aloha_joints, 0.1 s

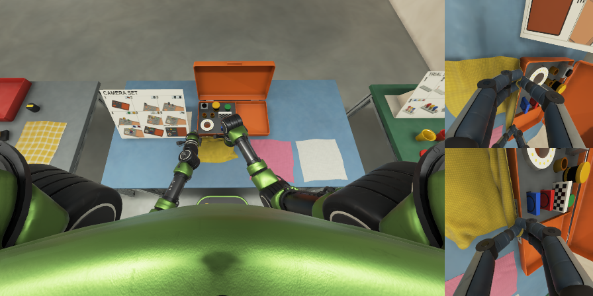R joints -26 4 88 4 -100 27, 498 -40 90, 51 0 -86, 86 0 51, 0, tips 0 -3 146, 12 2 146, -12 6 148. L joints -19 -19 98 -65 -20 -104, 484 138 89, 51 -6 -86, 86 9 51, 0, tips 0 6 146, 12 -2 147, -12 -4 148. Torso joints 823. Base. Head 0 69. Camera 88 1 953, 36 0 -93, 0 -100 0
[-0.325, -0.336, 1.709, -1.129, -0.355, -1.823, 0.00, 0.000, 0.006, 0.146, 0.012, -0.002, 0.147, -0.012, -0.004, 0.148, -0.460, 0.065, 1.542, 0.073, -1.750, 0.464, 0.00, 0.000, -0.003, 0.146, 0.012, 0.002, 0.146, -0.012, 0.006, 0.148, 0.823, 0.000, 0.000, 0.000, 0.000, 1.199]

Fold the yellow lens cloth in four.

[-0.355, -0.369, 1.695, -1.288, -0.372, -1.643, 0.00, 0.000, -0.008, 0.139, 0.012, 0.009, 0.142, -0.012, 0.009, 0.141, -0.475, 0.026, 1.553, 0.072, -1.723, 0.472, 0.00, 0.000, 0.011, 0.138, 0.012, -0.008, 0.141, -0.012, -0.008, 0.142, 0.823, 0.000, 0.000, 0.000, 0.000, 1.197]
